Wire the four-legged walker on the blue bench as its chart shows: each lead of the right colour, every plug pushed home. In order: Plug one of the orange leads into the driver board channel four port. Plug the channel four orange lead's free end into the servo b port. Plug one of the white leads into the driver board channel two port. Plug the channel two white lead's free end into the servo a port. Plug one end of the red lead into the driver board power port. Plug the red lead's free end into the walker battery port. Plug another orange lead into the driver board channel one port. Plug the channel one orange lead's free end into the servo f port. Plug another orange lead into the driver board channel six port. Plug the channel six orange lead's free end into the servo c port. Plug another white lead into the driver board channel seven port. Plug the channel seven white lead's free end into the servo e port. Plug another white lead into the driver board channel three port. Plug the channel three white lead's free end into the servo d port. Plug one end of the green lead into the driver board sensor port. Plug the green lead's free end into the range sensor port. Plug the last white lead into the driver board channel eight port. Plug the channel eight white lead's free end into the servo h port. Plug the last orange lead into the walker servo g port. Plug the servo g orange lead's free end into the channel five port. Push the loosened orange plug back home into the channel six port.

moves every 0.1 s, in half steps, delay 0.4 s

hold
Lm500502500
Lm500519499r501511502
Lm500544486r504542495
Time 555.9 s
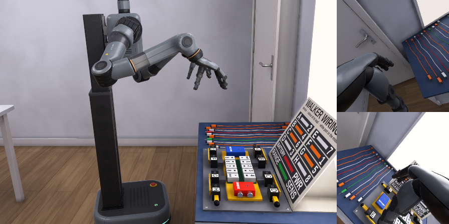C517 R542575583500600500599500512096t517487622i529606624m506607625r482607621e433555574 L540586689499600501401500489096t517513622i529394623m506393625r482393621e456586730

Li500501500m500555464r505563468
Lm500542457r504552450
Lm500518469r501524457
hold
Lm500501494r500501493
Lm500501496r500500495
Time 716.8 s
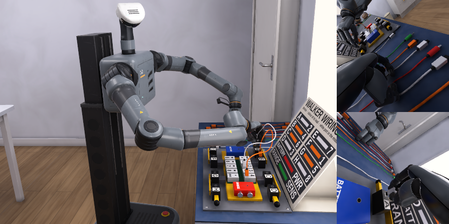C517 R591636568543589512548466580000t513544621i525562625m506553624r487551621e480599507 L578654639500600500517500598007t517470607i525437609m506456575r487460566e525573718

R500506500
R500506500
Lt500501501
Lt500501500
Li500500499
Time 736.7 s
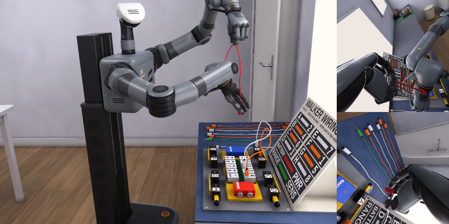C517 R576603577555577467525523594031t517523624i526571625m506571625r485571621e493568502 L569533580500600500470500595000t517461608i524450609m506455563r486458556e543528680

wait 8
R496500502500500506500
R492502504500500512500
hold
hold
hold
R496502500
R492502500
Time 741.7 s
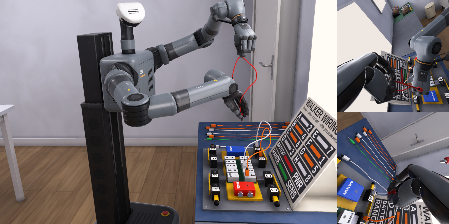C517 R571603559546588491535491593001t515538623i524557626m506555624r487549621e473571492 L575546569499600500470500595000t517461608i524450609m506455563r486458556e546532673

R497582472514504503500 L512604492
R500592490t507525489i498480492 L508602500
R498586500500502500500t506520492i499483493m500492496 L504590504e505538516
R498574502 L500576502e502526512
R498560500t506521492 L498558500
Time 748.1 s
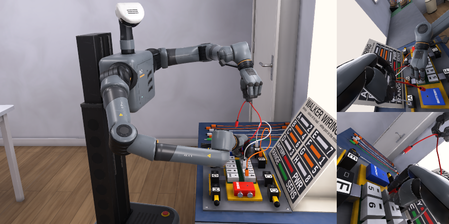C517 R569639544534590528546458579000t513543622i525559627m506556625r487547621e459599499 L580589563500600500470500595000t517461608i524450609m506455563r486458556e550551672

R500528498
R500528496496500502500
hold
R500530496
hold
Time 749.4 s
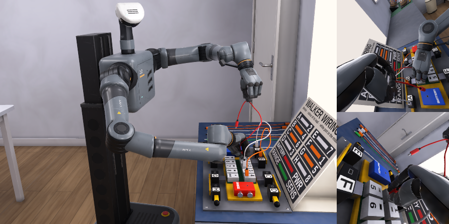C517 R568640545540590516544466583000t512543621i525559627m506556625r487547621e457596497 L580589563500600500470500595000t517461608i524450609m506455563r486458556e550551672

R502534494498484504500
R502534494498482504500
R502534494498486504500
R502534494498492504500
R502534496498500504500
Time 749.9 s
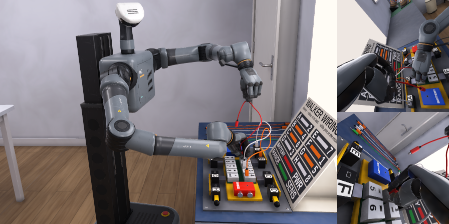C517 R568640545538592514548468582000t512544621i525559627m506556625r487547621e458594496 L580589563500600500470500595000t517461608i524450609m506455563r486458556e550551672

R500534498498510504500
R500534498498514504500
hold
hold
hold
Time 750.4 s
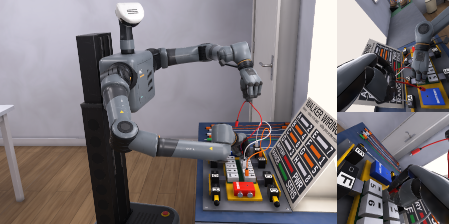C517 R569640545537591517539468586000t512544621i525559627m506556625r487547621e460595497 L580589563500600500470500595000t517461608i524450609m506455563r486458556e550551672

R500534496496504504500
R498536496498512500500
R498538496498514496500
R498538496498508496500
R500538494498498498500
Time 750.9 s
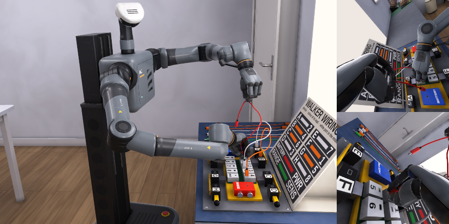C517 R568640545538591515544468584000t512544621i525559627m506556625r487547621e459595496 L580589563500600500470500595000t517461608i524450609m506455563r486458556e550551672

R500538494498490502500
R502538494496484504500
R502538494496482504500
R502540494496486504500
R500540496496492504500
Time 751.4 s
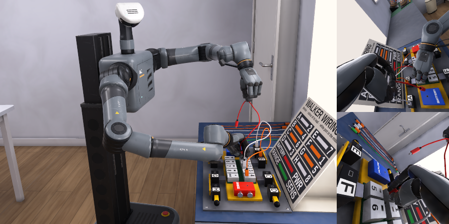C517 R568640545544589514547464581000t512545621i525560627m506556625r487547621e455596497 L580589563500600500470500595000t517461608i524450609m506455563r486458556e550551672

R500538496496500504500
R500538498496510506500
R498540498496512506500
hold
R500540496496502504500
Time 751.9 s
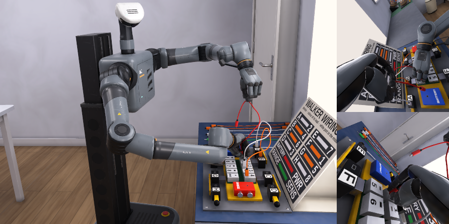C517 R568640544542589519537464586000t512545621i525561627m506557626r487547621e458598498 L580589563500600500470500595000t517461608i524450609m506455563r486458556e550551672

hold
hold
R504504498t508521489i498475489m500488494r500501500
R502502498t506509496i499486494m500495496r499507501
Rt504492501i500498497m500504498r499514501
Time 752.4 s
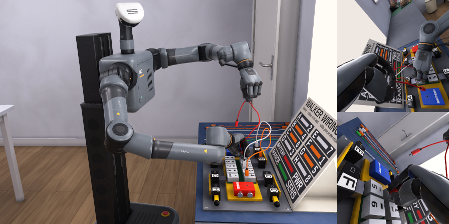C517 R568640545543589516542464583000t512545621i525560627m506557626r487547621e456597497 L580589563500600500470500595000t517461608i524450609m506455563r486458556e550551672

R498504496t504486502i501507499m500508499r499515500
R500500500496500504500t504484503i500504498m500508500
R502496502494502506500t504483504m500508501
R502498504494502506500t503484503i500500499m500503500
R502498502496500506500t502486502i500499500m500500501
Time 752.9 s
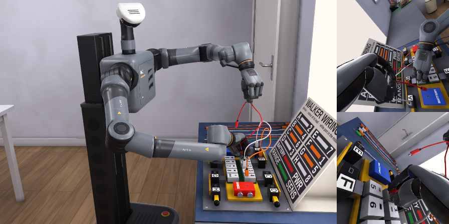C517 R568640544541590515543466584000t513543621i525561626m506557624r487554622e456596496 L581589563500600500470500595000t517461608i524450609m506455563r486458556e550551672

R502498500498500504500t500492501m500498500
R500500498
Rt498496501
hold
Rt498498501
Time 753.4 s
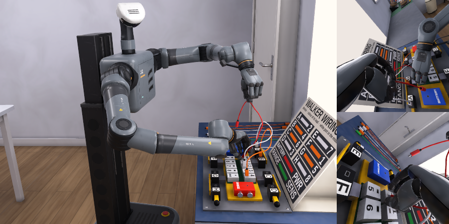C517 R569638545538592511545471584020t519528623i525565624m506566625r486564621e459592495 L581589563500600500470500595000t517461608i524450609m506455563r486458556e550551672

Rt498499501
Rt498498500i500502500m500502500r500502500
Rt498494500i501506500m500506500r499506500
R502502500t498493500
R502500500t498493500
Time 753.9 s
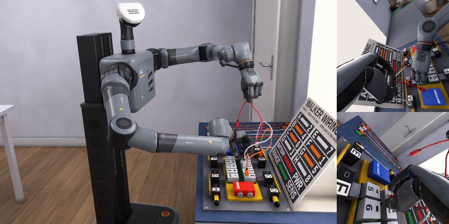C517 R568638545537592511546472584022t518526624i525564624m506564624r486564621e459591495 L581589563500600500470500595000t517461608i524450609m506455563r486458556e550551672

hold
hold
hold
R494490500t500498500
R486472503t500499500
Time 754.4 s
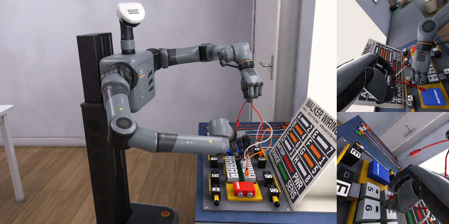C517 R569638545537592511546472584031t516522624i526570624m506570625r485570621e459591495 L581589563500600500470500595000t517461608i524450609m506455563r486458556e550551672

R478452503t501503500 L498498498
R472438505t501504500 L496492498
R466424505 L496486496
R464412505 L496484494
R464408505 L494478492
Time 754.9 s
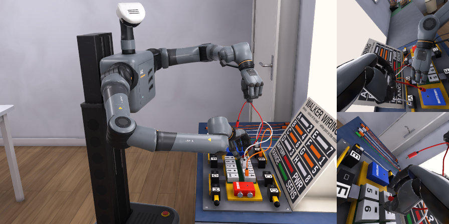C517 R567635545537592511546472584034t516519624i526570624m506570625r485570621e458589493 L581589563500600500470500595000t517461608i524450609m506455563r486458556e550551672

R464406507498498500500 L494470492
R471408523492496498500 L492464490
R482416541484494495500 L490460490
R496436556478492491500 L490452492
R510464566472490489500 L490448494
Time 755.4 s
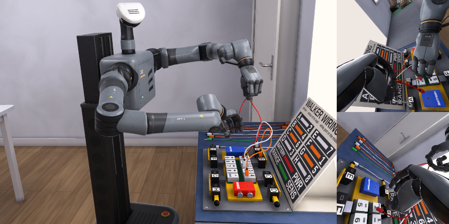C517 R558614546537592511546472584030t517523624i526570624m506570625r485570621e450575488 L580585561500600500470500595000t517461608i524450609m506455563r486458556e550549671

R521480569469490487500 L490444496
R523486571469490487500 L488442500e494468496
R521488569470490489500 L486442507
R519486569470490489500 L487442515
R518488563474490489500 L489444520
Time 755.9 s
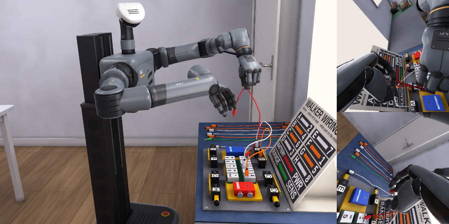C517 R555595557543590497539485591030t517523624i526570624m506570625r485570621e456562487 L577573559500600500470500595000t517461608i524450609m506455563r486458556e550544668

R516490555478490489500 L489446526
R512492544482492491500 L489448528500502500500
R507494532486496495500 L489446532
R505496520490498496500 L487450535
R502500508496498498500 L489454536e489476524
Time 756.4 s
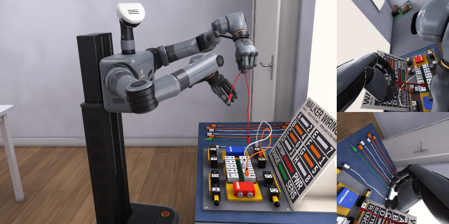C517 R561591575554581476530508595030t517523624i526570624m506570625r485570621e480561493 L574557562500600500470500595000t517461608i524450609m506455563r486458556e548537668

R500500502 L491458534
L491460530
L493468526
L495472524
L497476520
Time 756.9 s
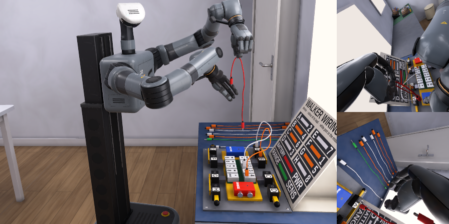C517 R564589582559574469526518595030t517523624i526570624m506570625r485570621e489559498 L571543571500600499471500596000t517461608i524450609m506455563r486458556e546531674

L497482514
L496486510
L498490506
L500496504
hold
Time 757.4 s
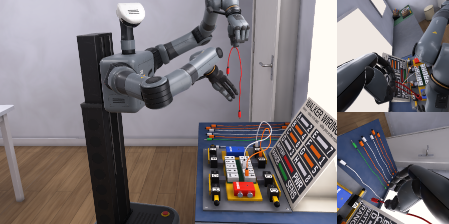C517 R564589582559574469526518595030t517523624i526570624m506570625r485570621e489559498 L569535578500600500471500596000t517461608i524450609m506455563r486458556e544528679

hold
hold
hold
hold
hold
